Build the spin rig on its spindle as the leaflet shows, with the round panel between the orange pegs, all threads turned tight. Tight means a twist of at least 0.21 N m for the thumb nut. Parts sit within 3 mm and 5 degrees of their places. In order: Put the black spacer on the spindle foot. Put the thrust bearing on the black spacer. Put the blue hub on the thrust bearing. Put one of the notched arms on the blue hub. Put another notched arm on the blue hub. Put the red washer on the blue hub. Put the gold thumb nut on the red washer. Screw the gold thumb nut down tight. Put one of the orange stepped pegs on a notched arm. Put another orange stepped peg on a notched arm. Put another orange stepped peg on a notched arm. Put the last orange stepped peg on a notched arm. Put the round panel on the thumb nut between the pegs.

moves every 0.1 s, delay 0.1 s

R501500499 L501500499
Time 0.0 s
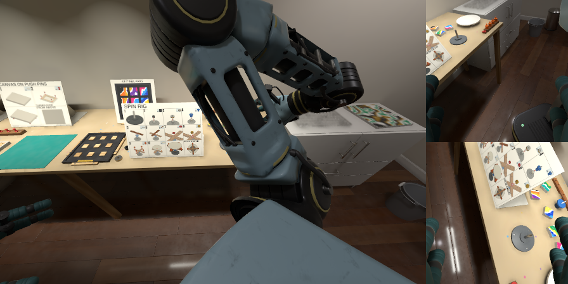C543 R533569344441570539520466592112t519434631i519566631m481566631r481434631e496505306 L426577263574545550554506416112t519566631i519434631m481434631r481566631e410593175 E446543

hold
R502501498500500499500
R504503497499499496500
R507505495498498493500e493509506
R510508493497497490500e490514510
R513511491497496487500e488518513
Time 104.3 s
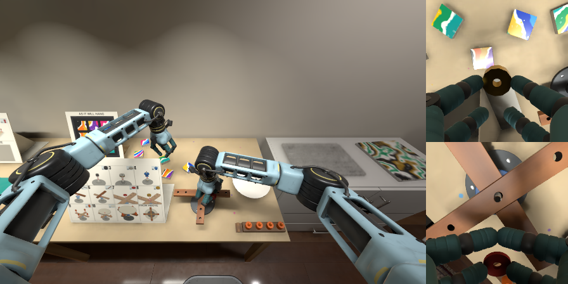C543 R495642322501600499560501580000t519494609i519507609m481516609r481484609e566584295 L446624362500600500595500467025t518521632i519479631m481484630r481514630e415569291 E500543

R470508523502514501500 Lt500495498i499508497m500501499r500499499
R483506513 Lt500496499i499508498
Rt500502499 Lt500495499i499509498
Lt500493498i499512496m500503499r500497499
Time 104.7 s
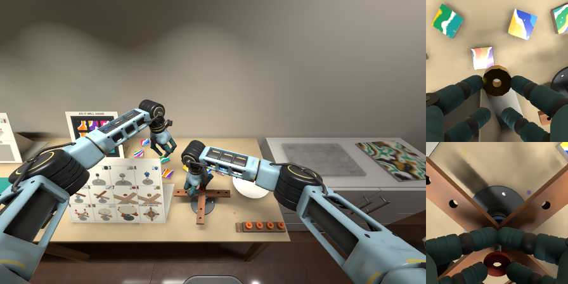C543 R487644328501600499569500572000t519494609i519507609m481516609r481484609e556583295 L446624362500600500595500467025t518521631i519479631m481486629r481513629e416569291 E500543

Lt500492498i499514496m500505499r500495499
Rt500501499 Li499513496
R501500499500500500500 Li499512496m500502500r500498500
Lt500494498i499510497m500498501r500502501
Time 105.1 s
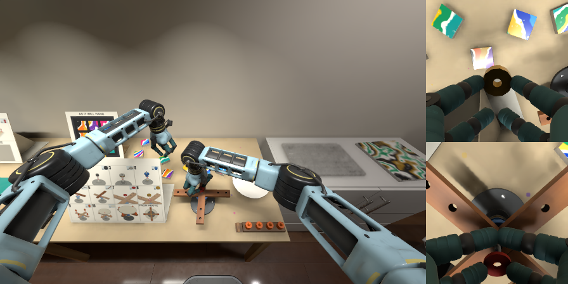C543 R487645328500600500570500572000t519494609i519507609m481516609r481484609e556583295 L446624362500600500595500467025t518520631i519480631m481490628r481509628e415569291 E500543

Lt500495498i499508497m500496501r500504501
Lt500496499i499506498m500495501r500505501
Li499505498m500495501r500505501
Lt500494499i499509497m500499500r500501500
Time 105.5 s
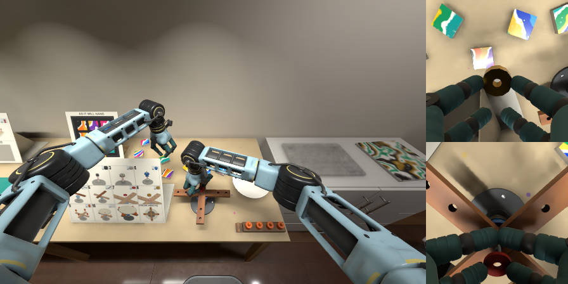C543 R487645328500600500570500572000t519494609i519507609m481516609r481484609e556583295 L446624362500600500595500467025t518521631i519479631m481486629r481513629e415569291 E500543

Lt500492498i499513496m500505499r500495499
Lt500491498i499515496m500507498r500493498
Ri500499499 Lt500492497i499514495
Lt500493498i499512497m500501500r500499500
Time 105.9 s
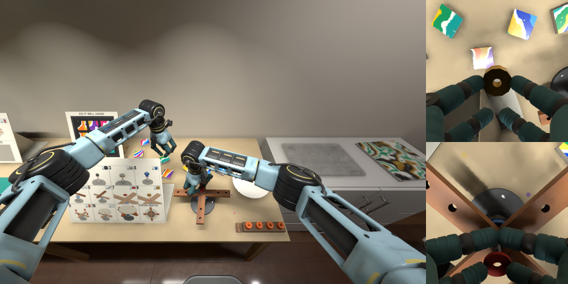C543 R487645328500600500570500572000t519494609i519507609m481516609r481484609e556583295 L446624362500600500595500467024t518520631i519480631m481490628r481509628e415569291 E500543

Lt500495498i499509497m500496501r500504501
Lt500496499i499507498m500494502r500506502
R502501499 Lt500497499i499506498m500494502r500506502
R502503499 Lt500496499i499507498m500497501r500503501
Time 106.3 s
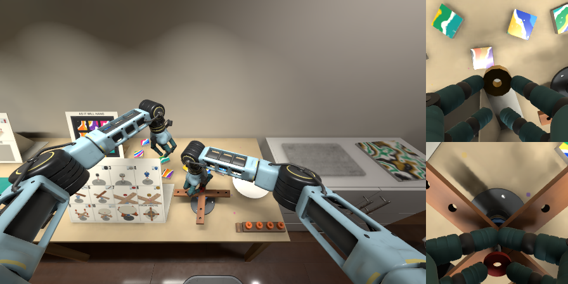C543 R487645328500600500570500572000t519494609i519507609m481516609r481484609e556583295 L446624362500600500595500467025t518521631i519479631m481487629r481512629e415569291 E500543

R502506499 Lt500494499i499509498m500501500r500499500
R502507498 Lt500493498i499511496m500504498r500496498
R502508498 Li499511496
R501509499 Lt500494498i499510497m500501499r500499499
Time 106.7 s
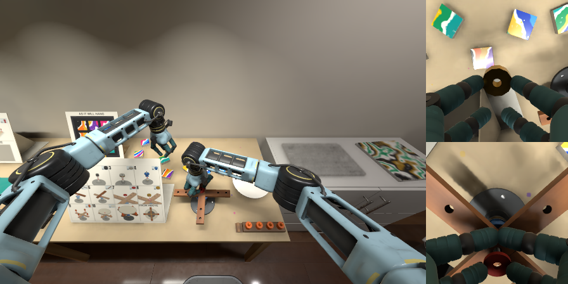C543 R487647328500600500570500572000t519494609i519507609m481516609r481484609e556584295 L446624362500600500595500467025t518520631i519480631m481488629r481511628e415569291 E500543

R501512499 Li499509497
R501514499 Li499509498m500499501r500501501
R501511499 Li499510497
Lt500493498i499512496m500501500r500499500
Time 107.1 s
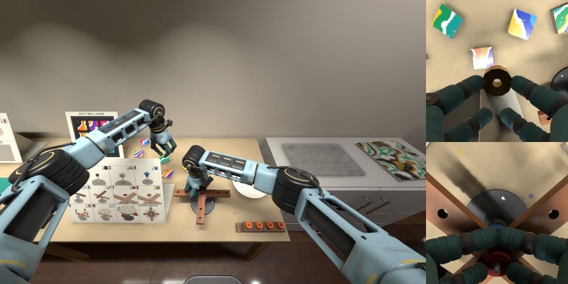C543 R487651328500600500570500572000t519494609i519507609m481516609r481484609e555585294 L446624362500600500595500467025t518520631i519479631m481487629r481511629e415569291 E500543

Li499511496
Li499511497
Lt500494499i499510497m500499500r500501500
Li499510497r500501500
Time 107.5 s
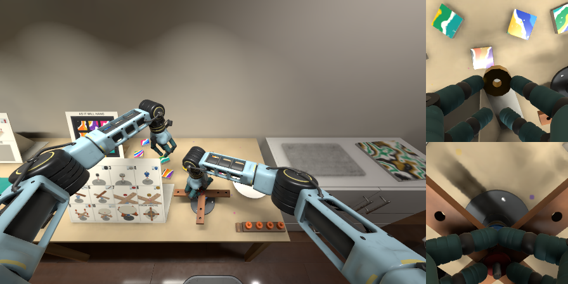C543 R487652329500600500570500572000t519494609i519507609m481516609r481484609e555586294 L446624362500600500595500467025t518520631i519479631m481488629r481511629e415569291 E500543

Rt500499500i500500499m500498499r500501499 Li499509497
Rt500491501i500508501m500503500r500497500 Lt500495499i499508498m500499501r500501501
Rt500485502i500516502m500508502r500492502 Li499508498m500498501r500502501
Rt500483502i500518502m500510502r500491502 Lt500496499i499507498m500497501r500503501
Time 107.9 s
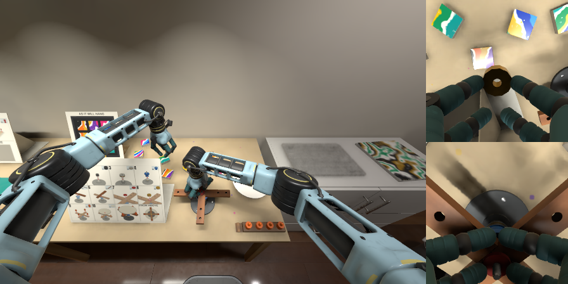C543 R487652329500600500570500572012t519486610i519514610m481518609r481481609e555586294 L446624362500600500595500467025t518521632i519479631m481486629r481512629e415569291 E500543

Rt500487501m500509502 Li499506499r500503501
Rt500492500m500505500 Lt500497499i499505499m500497501r500503501
Rt500495500m500502500r500498500 Li499505499
Rt500498500i500501500 Li499506498
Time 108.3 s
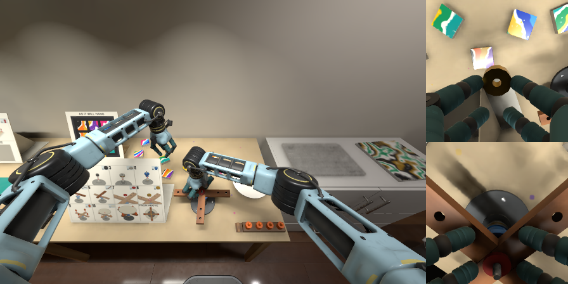C543 R487652329500600500570500572037t519474611i519526611m481526611r481474611e555586294 L446624362500600500595500467026t518521632i519479631m481483630r481515630e415569291 E500543

Rt500499500 Lt500496499i499507498m500500499r500500499
Li499508497m500502499r500498499
R501497498 Lt500495498i499509497
R501492498 Lt500494498i499510497m500504499r500496499
R501481499t500499500 Lt500493498i499511497m500505499r500495499
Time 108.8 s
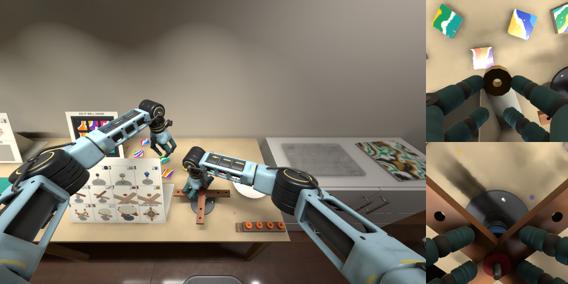C543 R487652328500600500570500572037t519474611i519526611m481526611r481474611e555585294 L446624362500600500595500467025t518521631i519480631m481485630r481514629e415569291 E500543

R501470499t500500501 Lt500492498i499513496m500506498r500494498
R501463499t500500501 Li499513496m500504499r500496499
R501464499t500501500 Lt500493498i499511497m500501500r500499500
R501472498t500500499 Lt500494499i499509498m500497501r500503501
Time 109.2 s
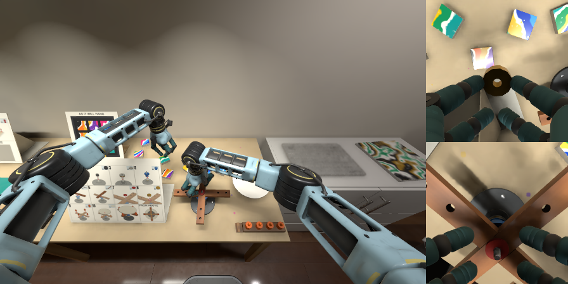C543 R487644328500600500570500572037t519473611i519526611m481526611r481474611e556583295 L446624362500600500595500467025t518520631i519480631m481490628r481509628e415569291 E500543

R501483499 Lt500495499i499508498m500495501r500505501
Lt500496499i499506498m500495501r500505501
Lt500497499i499505498m500495501r500505501
Li499505498
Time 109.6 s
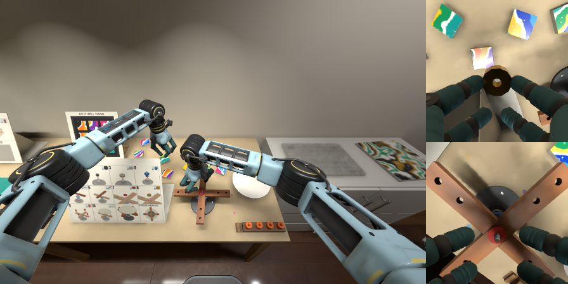C543 R487637328500600500570500572036t519474610i519526611m481526611r481474611e557580297 L446624362500600500595500467025t518520631i519479631m481486629r481512629e415569291 E500543

Lt500495499i499508498m500501500r500499500
Lt500493497i499512496m500505498r500495498
Lt500491497i499515495m500508497r500492497
R502499499 Li499514495m500506498r500494498
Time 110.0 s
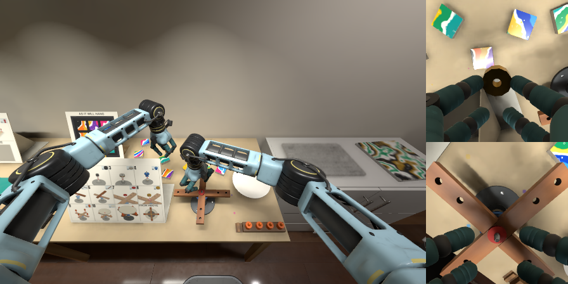C543 R487637328500600500570500572036t519474610i519526611m481526611r481474611e557580297 L446624362500600500595500467025t518520631i519479631m481485629r481513629e415569291 E500543

Li499515495
Lt500492498i499514496m500501500r500499500
R502499498 Lt500493498i499513496m500499500r500501500
Li499512496m500498501r500502501
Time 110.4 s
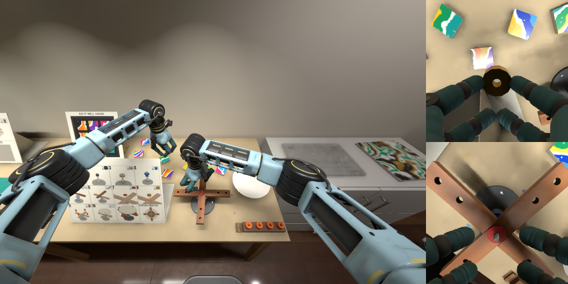C543 R487637329500600500570500572036t519474610i519526611m481526611r481474611e557580297 L446624362500600500595500467024t518520631i519480631m481491627r481508627e415569291 E500543

Lt500494498i499510497m500497501r500503501
Li499510497
Rt500499501r500500501 Lt500494499i499510497m500498501r500502501
Rt500495507i500505507m500505507r500495507 Li499510497
Rt500483516i500517516m500517516r500483516
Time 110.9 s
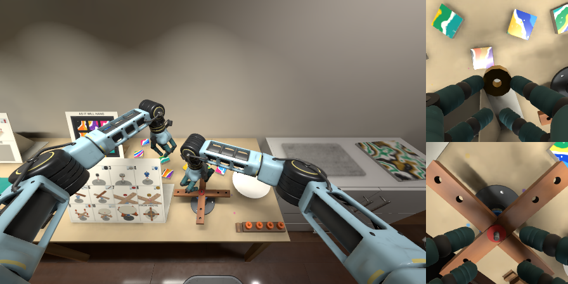C543 R487637328500600500570500572037t519473611i519527611m481526611r481474611e557580297 L446624362500600500595500467025t518520631i519480631m481488628r481511628e415569291 E500543

Rt500471518i500531519m500531519r500469519
Rt500468512i500530514m500530514r500470514
Rt500479505i500524506m500524506r500476506
Rr500487501
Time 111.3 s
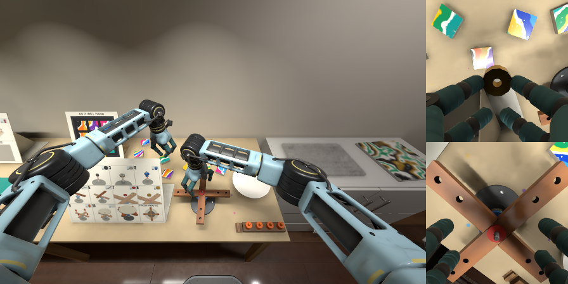C543 R487637328500600500570500572101t519440631i519557631m481557631r481443631e557580297 L446624362500600500595500467025t518520631i519480631m481488629r481511629e415569291 E500543

Rt500497500
hold
R502499499501499501500t500505500i500495500m500494500r500506500 L501497498t500494498i499509497m500499500r500501500
R510499498506495505500t500512500i500488500m500488500r500512500e523508497 L502486497500501500500t500495499i499507498m500498501r500502501
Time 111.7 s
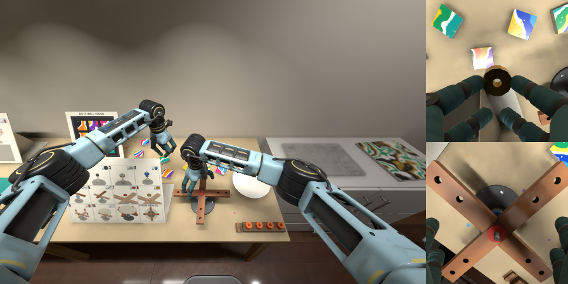C543 R487637328500600500569500572112t519436631i519565632m481564631r481435631e557580297 L446624362500600500595500467025t518520631i519480631m481487629r481511629e415569291 E500543

R521498497511490512500t500512500 L503472496t500496499i499507499m500497501r500503501
R535497495516484520500t500511499i500490499m500490499r500510499 L509456491500502500500i499506499
R546495493520480527500t500511499i500490499m500490499r500510499 L516445484500503500500i499506499
R552494491521477532500t500512500i500489500m500489500r500511500 L526445474500504500500i499506498m500498500r500502500
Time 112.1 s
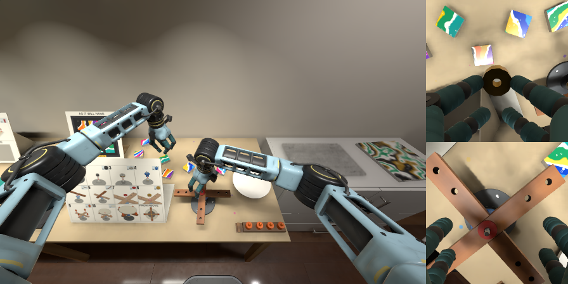C543 R494637328485598511561500579087t519450631i519553631m481552631r481448631e570583295 L448615360500600500594500466026t518521632i519479632m481485630r481513629e415566291 E500543

R553494490520475535500t500513500i500488500m500488500r500512500 L533452465500504500500t500497499i499506498
R553496490518474536500t500513500i500488500m500488500r500512500 L540469456500504500500i499506498
R552499492516475537500t500505500i500489500m500488500r500512500 L544485452499504500500t500495499i499509498m500502500r500498500e499496500
R547502496513479534500t500505500i500490500m500495500r500505500 L546504451499504500500t500493498i499512497m500505499r500495499e500499500
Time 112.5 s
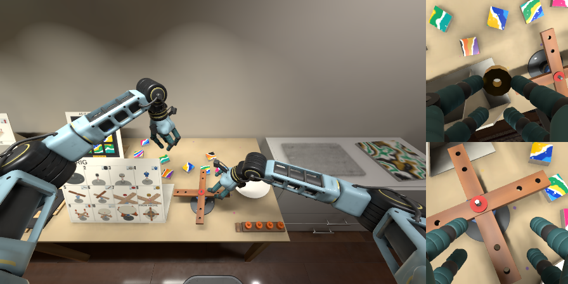C543 R510635325440578519532502595056t519466631i519538631m481537631r481463631e608585276 L460601348500600502592501461025t518521631i519479631m481484630r481515629e411562291 E500543

R540504500510484529500i500495500m500495500r500505500 L545518452499504500500t500491497i499513496m500507498r500493498
R527504503507491519500i500497500m500496500r500504500 L543531454499504500500t500492498i499512496m500504499r500496499
R514503503504496511500t500509498i500487497m500485497r500515497 L539540457t500494498i499509497m500499500r500501500
Rt500503500i500494499m500495499r500505499 L535549461499503499500t500496499i499507498m500496501r500504501
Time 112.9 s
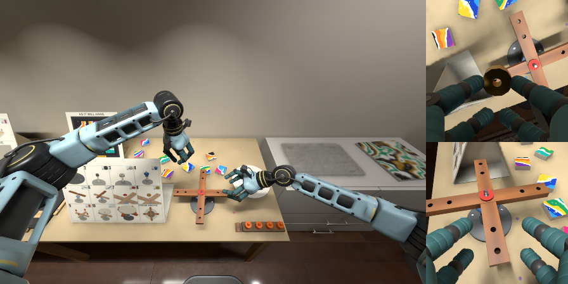C543 R520636326420559514518500598044t519470630i519530631m481530631r481470631e616585265 L474609334499600501590502457025t518520631i519480631m481489628r481510628e412565291 E500543

Rt500498500i500501500m500501500r500499500 L531554466499504499500t500497499i499506498m500495502r500505502
Rt500496501 L527558470499504499500i499505498m500495501r500505501
Rm500504501 L523560474500504499500t500496499i499506498m500498501r500502501
L517555480500503499500t500495499i499508498m500501500r500499500
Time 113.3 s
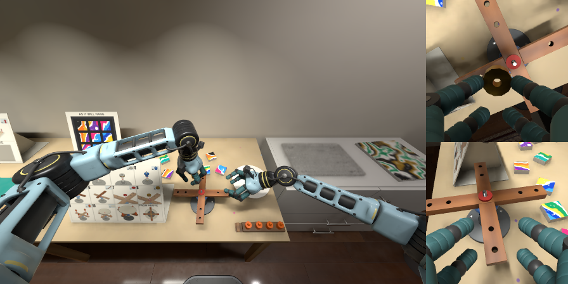C543 R520636326419557514517500598044t519470631i519530631m481530631r481470631e617585264 L483625326499600500589501454026t518521631i519479631m481484630r481514630e415571291 E500543

L512546485500503499500t500492498i499512496m500506498r500494498
L507530491i499513496
L503516495t500493498i499512497m500503499r500497499
Lt500494498i499510497m500499500r500501500
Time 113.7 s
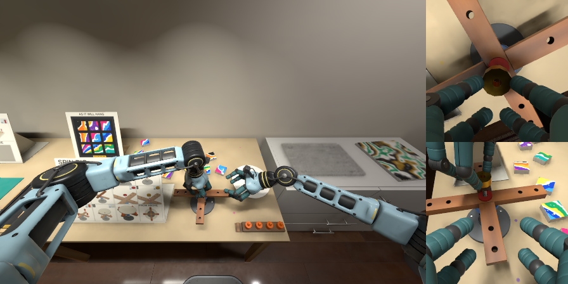C543 R520636326419557514518500598045t519469631i519531631m481531631r481469631e616585264 L487639321500600500588500452025t518520631i519480631m481489628r481510628e418578290 E500543

Lt500495499i499508498m500497501r500503501
Lt500496499i499506498m500496501r500504501
Lt500497499i499506498m500496501r500504501
Li499506498
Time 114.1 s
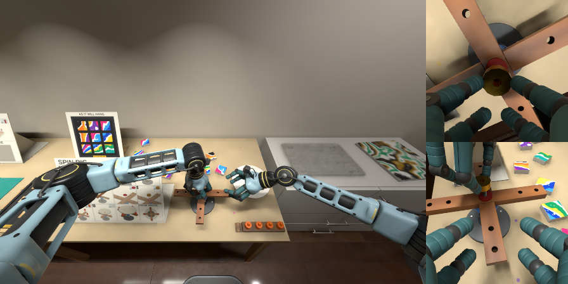C543 R520636326419557514517500598045t519469631i519531631m481531631r481469631e616585264 L487640321500600500588500452025t518521631i519479631m481485629r481514629e418579290 E500543

Lt500496499i499508498m500499501r500501501
R498499499 Lt500493498i499511497m500504499r500496499
Lt500491498i499514496m500507498r500493498
Li499513496m500506498r500494498
Lt500493498i499511496m500502499r500498499
Lt500495498i499509497m500497501r500503501
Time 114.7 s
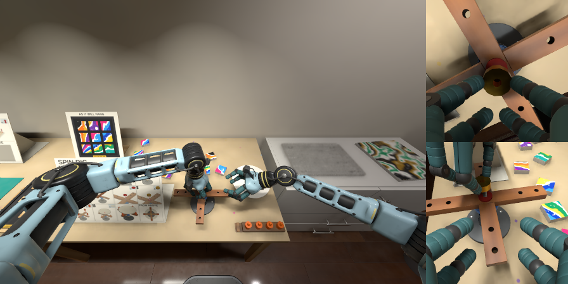C543 R520636326419557514518500598045t519469631i519531631m481531631r481469631e616585265 L487640321500600500588500452024t518520631i519480631m481489628r481509628e418578290 E500543

Lt500496499i499507498m500495502r500505502
Lt500497499i499506498m500494502r500506502
R496506500500499500500 L500500499i499505498
R490518501500498500500 L500502500i499505498
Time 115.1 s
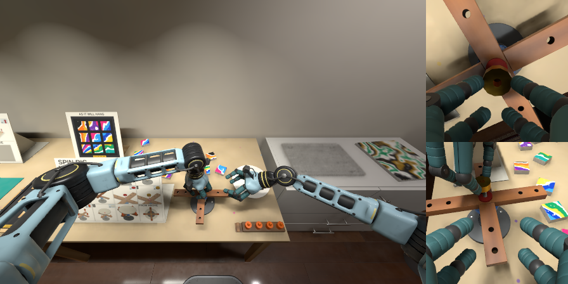C543 R520636326419557514517500598045t519469631i519531631m481531631r481469631e616586265 L487640321500600500588500452026t518521631i519479631m481485630r481514630e418578290 E500543

R487528502500497500500 L500504500t500495499i499508498m500501500r500499500
R490532501 L499507500t500493498i499511497m500505498r500495498
R495527500 L499508500t500492498i499513496m500506498r500494498
R498517499 L499508499i499512496
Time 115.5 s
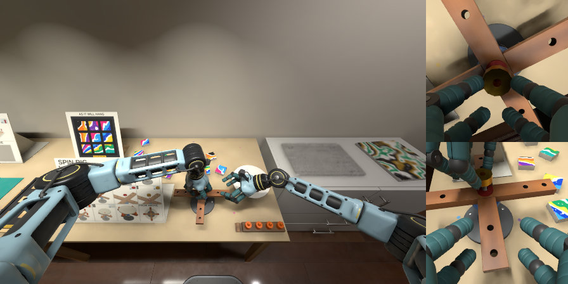C543 R517644326419557512515500599045t519469631i519531631m481531631r481469631e612590266 L488641321500600500588500452025t518521631i519480631m481486629r481512629e418579290 E500543

L500508499t500493498i499511497m500501500r500499500
L500509498t500494498i499509497m500498500r500502500
L499507499t500495499i499507498m500496501r500504501
L499504499t500496499i499506498m500496501r500504501
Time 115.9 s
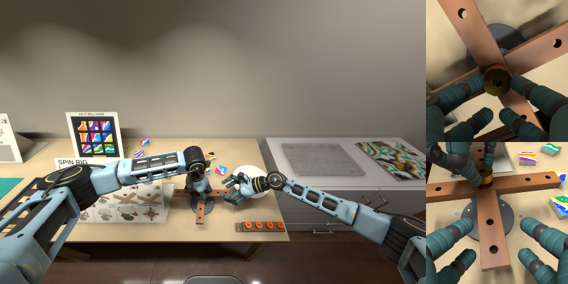C543 R517648326419557512515500599045t519469631i519531631m481531631r481469631e611592266 L487645321500600500588500452025t518520631i519479631m481487629r481511629e418580290 E500543

Li499507498
Lt500495498i499509497m500501500r500499500
Lt500493498i499511497m500503499r500497499
Li499512497m500504499r500496499
Rt500506500i500494500m500494500r500505500 L499501499t500491497i499515495m500506498r500494498
Rt500503500i500496500m500496500r500503500 Li499514496m500504499r500496499
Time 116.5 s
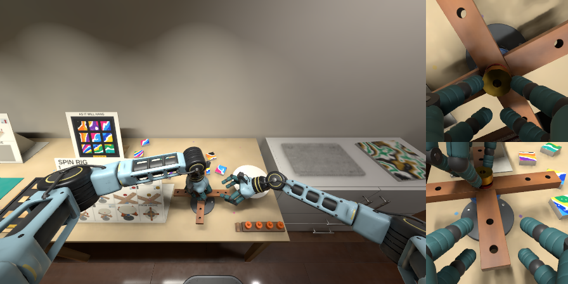C543 R517648327419557512515500599045t519469631i519531631m481531631r481469631e611592267 L487645322500600500588500452024t518520631i519480631m481488628r481510628e418580290 E500543

Rt500511497i500483496m500483496r500517496 Lt500492498i499513496m500502499r500498499
Rt500505500i500495500m500495500r500505500 Lt500493498i499512496m500499500r500501500
Ri500497501m500496501r500503501 Lt500494499i499510497m500497501r500503501
Rt500502501i500499501m500503501r500497501 Lt500495499i499509497m500496501r500504501
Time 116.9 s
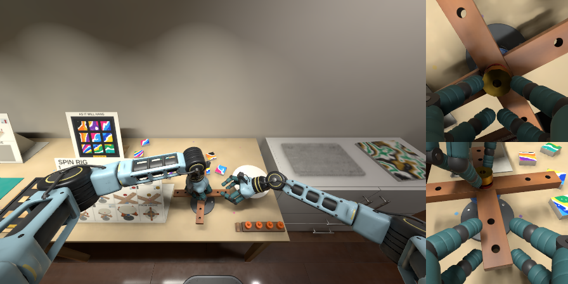C543 R517648327419557512515500599026t519478630i519520630m481522630r481477630e611592267 L487645322500600500588500452024t518520631i519480631m481491628r481508628e418580290 E500543

Rt500503500i500494499m500494499r500506499 Li499509497
Rt500513495i500480492m500479491r500521492 Li499509498
Rt500522490i500468483m500465482r500535483 Lt500493498i499511497m500501500r500499500
Rt500517492i500474486m500468484r500532484 L500501499t500492498i499513496m500503499r500497499
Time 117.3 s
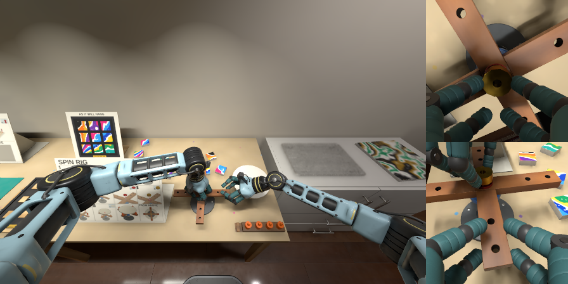C543 R517648327419557512515500599007t519487628i519509627m481520630r481479630e611592267 L487645322500600500588500452025t518520631i519480631m481487628r481511628e418580290 E500543

Rt500505498i500491496m500473488r500527488 L499501499500503501500t500491498i499514496m500504499r500496499
Rt500489505i500517507m500500501r500502501 L498501500500513501500t500492498i499513496
Rt500489505i500518507 L496501502500527500500t500493498i499512496m500501500r500499500
R500500500500499500500i500516506m500499501r500503501 L494502504499543500500t500494499i499511497m500498501r500502501
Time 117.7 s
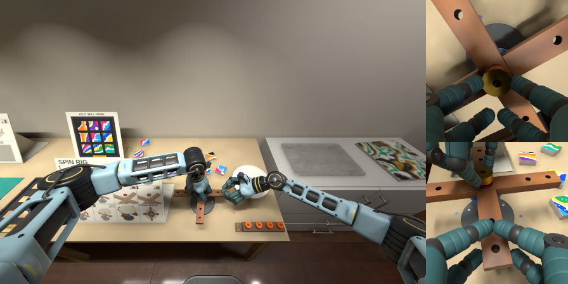C543 R517648327419557512515500599005t519487629i519508627m481521631r481478631e611592267 L487645322500600501584501445024t518520631i519480631m481491628r481508628e418580290 E500543

R499499501m500497500r500505500 L493502506499556500500t500495499i499509498m500496502r500504502
Ri500502501m500496500r500505500 L494501508499564501500t500496499i499508498m500495502r500505502
R499499501500499500500m500495499 L495501510499568501500t500496499i499507498m500495501r500505501
Rm500494499r500505499 L498501510499569501500t500497500i499506499m500496501r500504501
